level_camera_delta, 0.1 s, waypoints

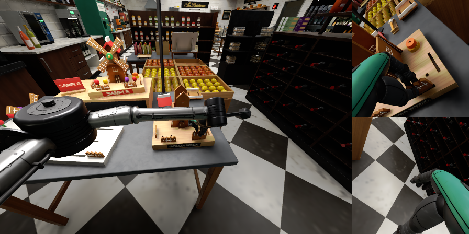R 470 155 151, 0 100 1, 56 -1 83, 96, tips 15 -12 123, 21 106 124, 4 106 125, -13 107 122, -28 104 102. L 108 368 349, 1 100 4, 11 4 -99, 2, tips 15 -38 125, 24 -54 126, 6 -55 125, -10 -43 56, -22 -42 51. Base. Head -4 30. Camera 449, 1 63 78, 100 -1 0

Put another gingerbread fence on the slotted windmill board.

R500500500500500500500 L500506501499497500498t502487495i499507497m499505497r500501500l500500500 B500500500
